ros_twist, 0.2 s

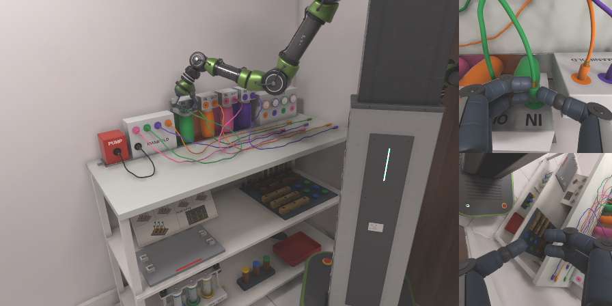R 166 -99 150, -13 63 -77, -11 76 64, 22, tips 0 -20 129, 12 19 131, -12 19 130. L 99 818 178, 15 15 -98, -71 71 0, 5, tips 0 9 126, 12 -12 131, -12 -13 131. Base. Camera -1202 177 591, 87 29 -40, 30 -95 -4

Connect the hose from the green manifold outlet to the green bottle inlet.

right_twist: {linear: {x: 0.004, y: 0.009, z: 0.000}, angular: {x: 0.00, y: 0.00, z: 0.00}}
right_gripper: {position: 0.022}
right_thumb: {thumb_x: 0.000, thumb_y: 0.000, thumb_z: 0.000}
right_index: {index_x: 0.000, index_y: 0.000, index_z: 0.000}
right_middle: {middle_x: 0.000, middle_y: 0.000, middle_z: 0.000}
left_twist: {linear: {x: -0.029, y: -0.033, z: -0.007}, angular: {x: 0.00, y: 0.00, z: 0.00}}
left_gripper: {position: 0.000}
left_thumb: {thumb_x: 0.000, thumb_y: 0.000, thumb_z: 0.000}
left_index: {index_x: 0.000, index_y: 0.000, index_z: 0.000}
left_middle: {middle_x: 0.000, middle_y: 0.000, middle_z: 0.000}
cmd_vel: {linear: {x: 0.001, y: 0.003}, angular: {z: -0.01}}
